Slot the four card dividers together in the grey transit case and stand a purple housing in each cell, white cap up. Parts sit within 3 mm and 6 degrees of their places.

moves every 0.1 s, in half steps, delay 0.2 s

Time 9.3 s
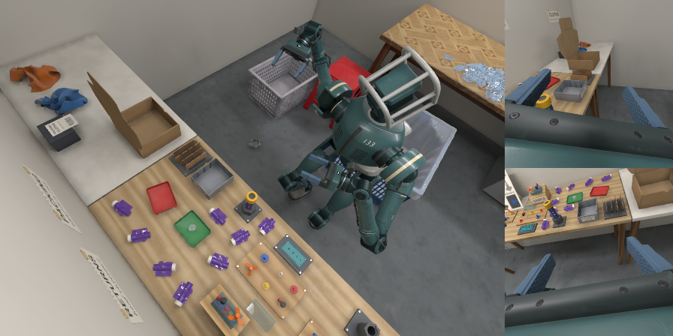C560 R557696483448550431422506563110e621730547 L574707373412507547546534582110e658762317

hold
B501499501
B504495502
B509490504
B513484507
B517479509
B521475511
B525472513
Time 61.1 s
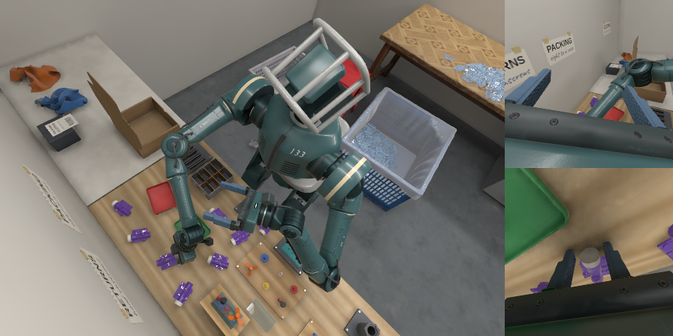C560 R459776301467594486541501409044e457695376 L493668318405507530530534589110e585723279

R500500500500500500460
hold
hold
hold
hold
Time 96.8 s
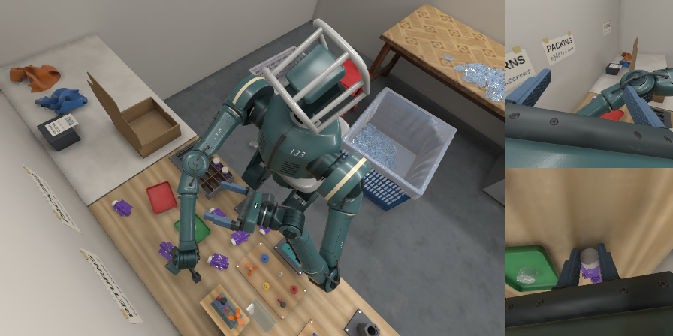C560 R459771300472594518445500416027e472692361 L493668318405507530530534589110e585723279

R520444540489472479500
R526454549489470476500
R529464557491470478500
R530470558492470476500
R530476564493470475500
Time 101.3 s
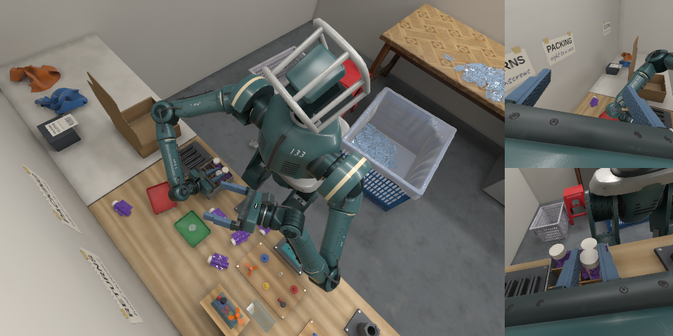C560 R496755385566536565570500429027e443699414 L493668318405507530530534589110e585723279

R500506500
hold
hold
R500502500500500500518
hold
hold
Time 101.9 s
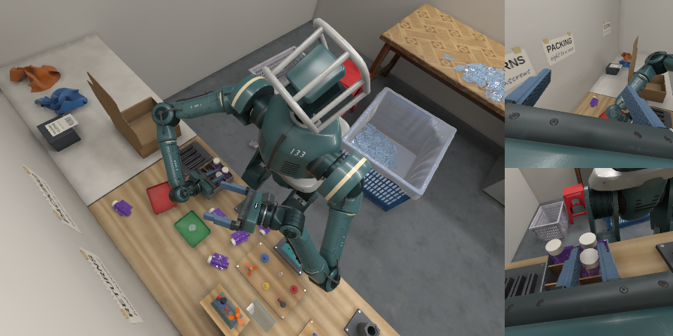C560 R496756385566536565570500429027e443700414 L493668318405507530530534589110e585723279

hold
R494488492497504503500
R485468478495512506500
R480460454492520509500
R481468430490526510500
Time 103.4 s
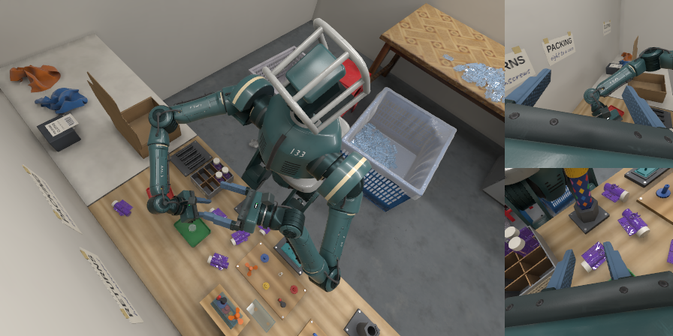C560 R489751340576563518523500403045e444693402 L493668318405507530530534589110e585723279

R488512401499534521500
R488512404501534520500
R487516408502534518500
R487522414502532518500
R489528430503528517500
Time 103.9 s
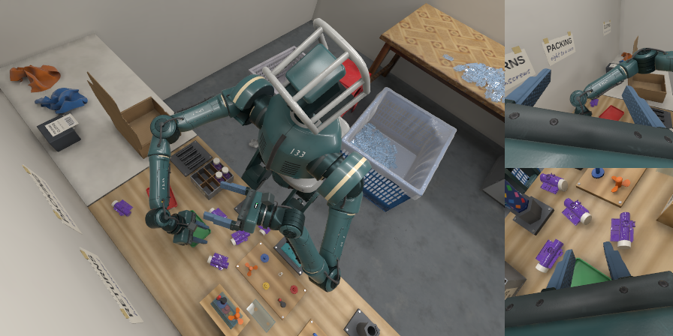C560 R486754311564577494490500401045e449690386 L493668318405507530530534589110e585723279

R493534455503524514500
R494530478502516510500
hold
R499504499
hold
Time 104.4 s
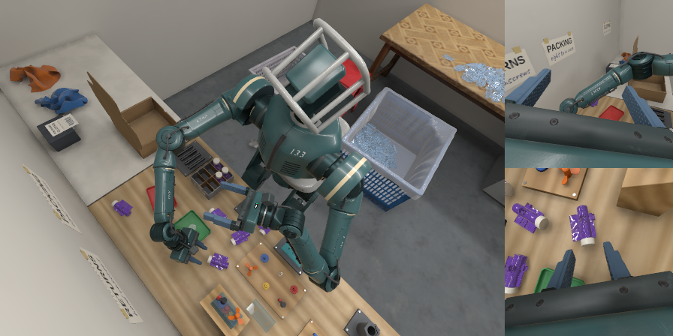C560 R484760298553583484471500404045e454691379 L493668318405507530530534589110e585723279

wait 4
R500502503
hold
hold
hold
R508524500
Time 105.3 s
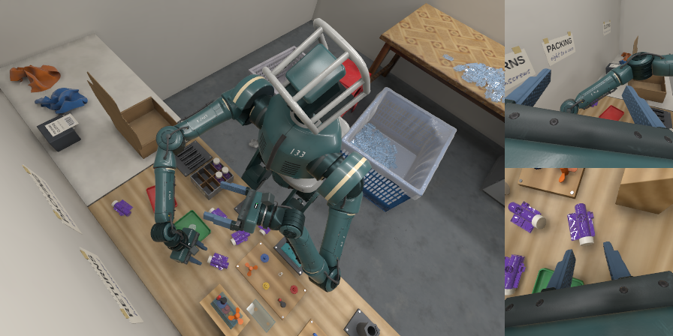C560 R484761299552584484470500405045e454691379 L493668318405507530530534589110e585723279

R517550502500502500500
R523560502
R520552499
R517542497
R511532497
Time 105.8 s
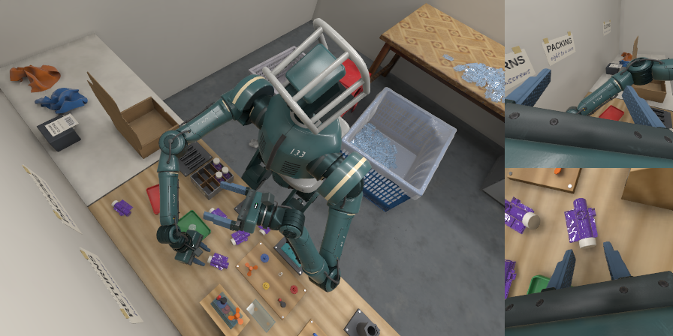C560 R488772299552584483469500405045e456697378 L493668318405507530530534589110e585723279

R506518497
hold
hold
R500500500500500500460
R500500500500500500460
R500500500500500500460
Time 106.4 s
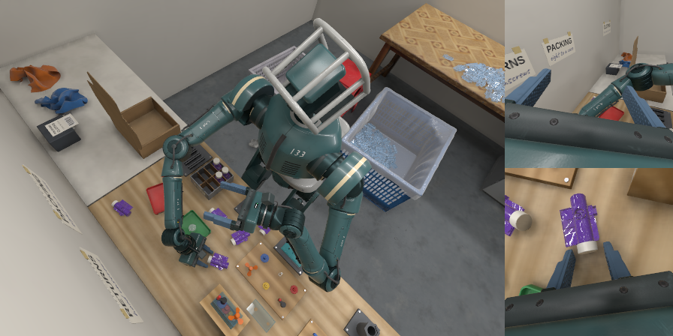C560 R490776298552584483470500405045e458700377 L493668318405507530530534589110e585723279

hold
hold
hold
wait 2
R500478500501506501500
R499454501503512506500e478454509
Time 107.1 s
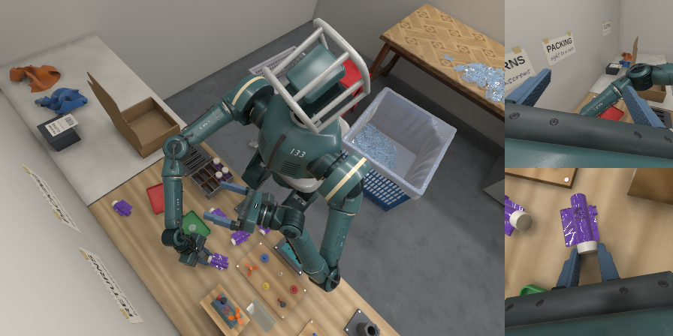C560 R490776298552584483470500405027e458700377 L493668318405507530530534589110e585723279

R495438509505520510500
R495438520506528514500
R495448534509532514500
R494460544509532514500
R492472550512534514500
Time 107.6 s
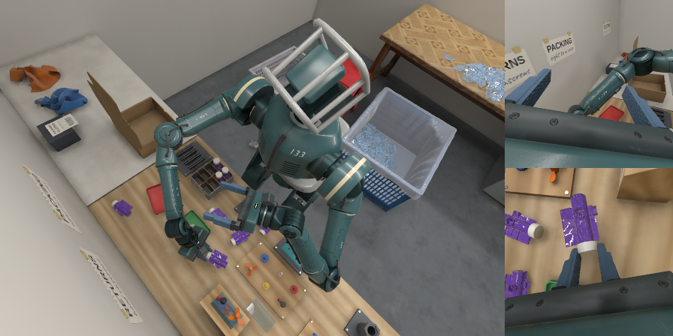C560 R489763302540589478451500413027e450684382 L493668318405507530530534589110e585723279

R492476553512534514500
R492480555513534512500
R493482557513534512500
R493484560515534511500
R493484560515534511500
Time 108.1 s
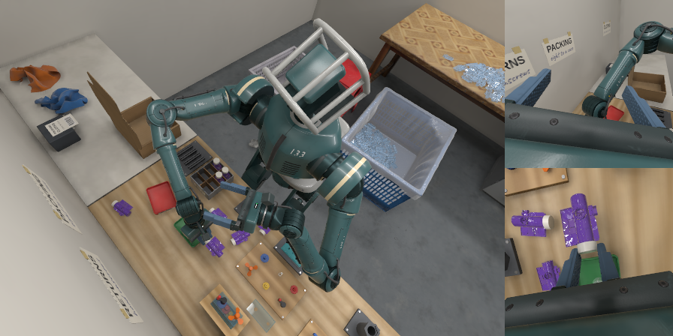C560 R486756316522595477427500431027e448666389 L493668318405507530530534589110e585723279

R493486560516534509500
R495484558516534509500e499470518
R493484560517534508500e498478520
R493484560516534507500e501476520
R495484561517534505500e498484523
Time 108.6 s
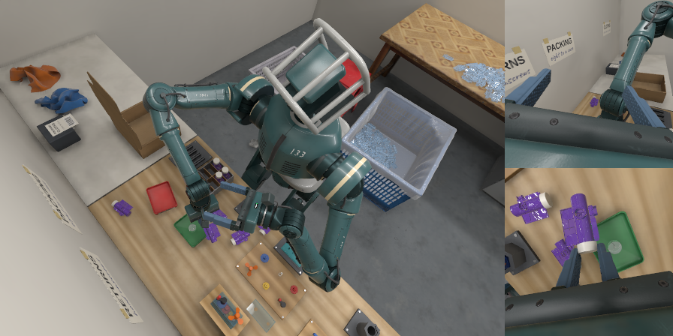C560 R484752332507599486410500457027e448655394 L493668318405507530530534589110e585723279

R495482561517532505500e492494529
R496482560519532504500e494496524
R496484560519534504500
R498484561517534502500
R499484562518532501500
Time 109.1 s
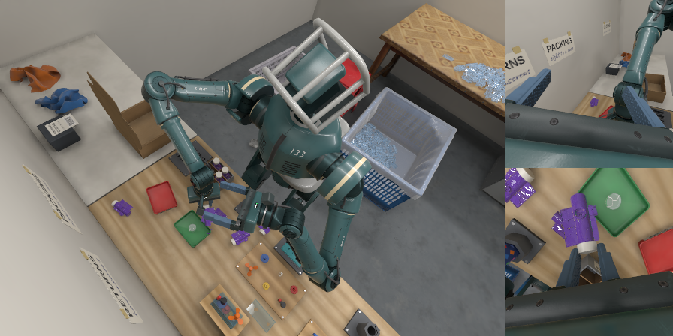C560 R483748346501600498402500483027e447652399 L493668318405507530530534589110e585723279

R498482561520532499500e494496533
R499482559518534498500e489512539
R499482559517534497500
R499482559517532497500
R501482561518532495500e492508550
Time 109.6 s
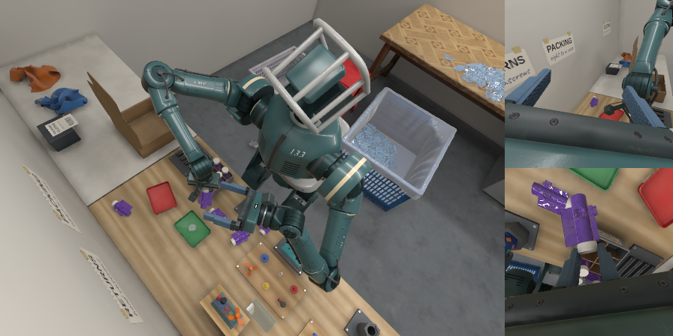C560 R482742363503599515401500517027e445651411 L493668318405507530530534589110e585723279

R501482561518532495500e489520556
R501484561517534494500e492522558
R501482558515534492500e495522564
R502484559517534491500e497528568
R502486557517532491500e498528569
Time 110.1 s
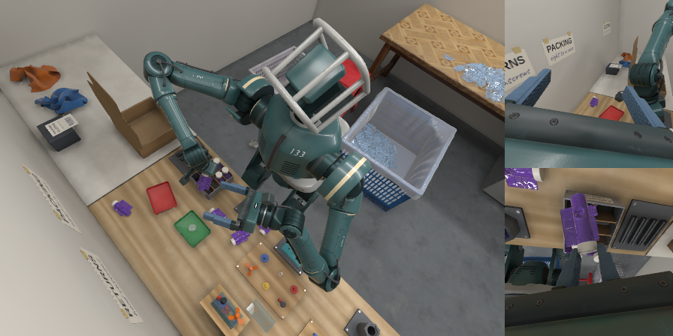C560 R482738378513596527410500543027e443654422 L493668318405507530530534589110e585723279

R503492552515532490500e502532565
R504498545512530490500e505536559
R502510532511526491500e503532547
R501518520508520494500e502522524
R502516510e500510508
